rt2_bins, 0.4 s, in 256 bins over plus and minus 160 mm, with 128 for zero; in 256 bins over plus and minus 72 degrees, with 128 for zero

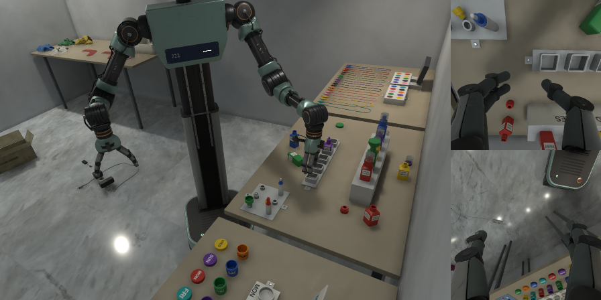R 408 -391 221, 1 0 -100, -21 98 0, 126, tips 0 -75 146, 12 74 147, -12 74 147. L 529 372 128, 1 0 -100, -70 71 0, 51, tips 0 35 146, 12 -34 147, -12 -34 147. Base. Camera 1449 -96 897, -83 11 -55, 20 98 -9

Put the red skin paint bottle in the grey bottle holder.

0 129 130 128 128 128 128 0 128 128 128 128 128 128 128 128 128 129 130 127 128 128 128 151 128 128 128 128 128 128 128 128 128 172 201 118
